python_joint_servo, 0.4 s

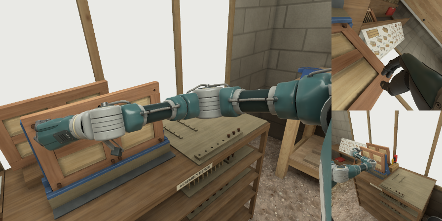R joints 74 14 -76 89 5 -57 -33, 720 93 314, 95 -31 -3, 28 91 -31, 13, tips 14 32 124, 24 60 125, 7 61 125, -10 39 63, -21 39 57. Torso joints 710. Base. Camera 174 297 567, 53 -73 -43, -83 -55 -8
arm.servo_j([1.289, 0.252, -1.324, 1.551, 0.082, -0.997, -0.582])
arm.gripper.move(0.013)
arm.move_thumb(0.014, 0.032, 0.124)
arm.move_index(0.024, 0.060, 0.125)
arm.move_middle(0.007, 0.061, 0.125)
arm.move_ring(-0.010, 0.039, 0.063)
arm.move_little(-0.021, 0.039, 0.057)
torso.move(0.710)
base.move(0.000, 0.000, 0.000)

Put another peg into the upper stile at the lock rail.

arm.servo_j([1.265, 0.595, -1.261, 1.893, 0.467, -1.046, -0.638])
arm.gripper.move(0.022)
arm.move_thumb(0.015, 0.029, 0.124)
arm.move_index(0.025, 0.065, 0.126)
arm.move_middle(0.007, 0.065, 0.126)
arm.move_ring(-0.010, 0.040, 0.066)
arm.move_little(-0.021, 0.039, 0.059)
base.move(0.000, 0.000, -0.001)
